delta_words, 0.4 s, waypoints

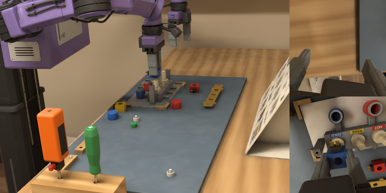R 5 438 1486, 0 100 0, 32 0 95, 31. L 114 421 1818, 0 100 0, -58 0 -81, 94. Base. Camera 558, -2 34 94, 100 7 0

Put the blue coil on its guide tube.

R down 11 close 10 L right 0 B500500500
